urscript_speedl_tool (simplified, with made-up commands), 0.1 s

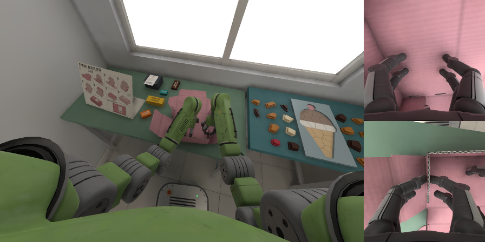R 180 710 365, -2 99 -14, -99 -1 11, 0, tips 19 1 142, 18 15 140, -18 29 141, -18 -28 144. L 54 745 406, 0 100 0, 27 0 96, 73, tips 19 45 147, 18 -45 146, -18 -44 147, -18 43 147. Base. Head 6 58. Camera 1562, 0 85 53, 100 0 0

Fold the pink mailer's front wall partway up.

right: speedl(in_tool([0.000, 0.000, 0.000, 0.00, 0.00, 0.00]), a=5)
right: rq_move(229)
right: set_thumb([0.001, -0.108, 0.030])
right: set_index([0.000, 0.068, 0.003])
right: set_middle([0.000, -0.027, 0.015])
right: set_ring([0.000, -0.003, 0.015])
left: speedl(in_tool([0.000, 0.000, 0.000, 0.00, 0.00, 0.00]), a=5)
left: rq_move(137)
left: set_thumb([0.000, 0.000, 0.000])
left: set_index([0.000, 0.000, 0.000])
left: set_middle([0.000, 0.000, 0.000])
left: set_ring([0.000, 0.000, 0.000])
set_base([0.000, 0.000, 0.00])
set_head([0.00, 0.00])
